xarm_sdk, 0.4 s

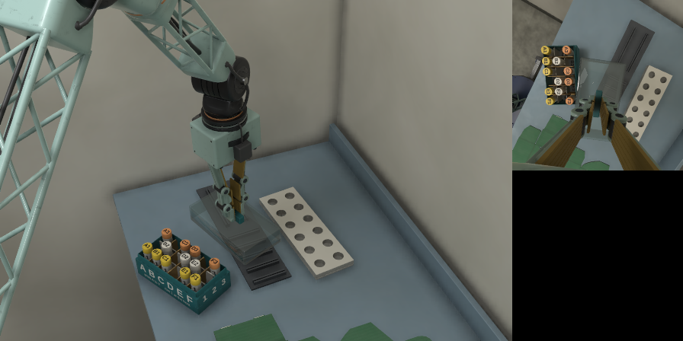R 536 -573 178, 1 -2 -100, 35 -94 2, 13. Base. Camera -511 -268 1165, 73 -25 -63, -35 -94 -3
arm.set_servo_cartesian([535.8, -572.8, 178.0, 178.9, 0.0, 20.4])
arm.set_gripper_position(64)
base.move(0.0, 0.0, 0.0)

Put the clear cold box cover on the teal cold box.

arm.set_servo_cartesian([533.2, -474.4, 178.1, 179.8, -0.2, 27.3])
arm.set_gripper_position(40)
base.move(0.1, 0.0, 0.0)
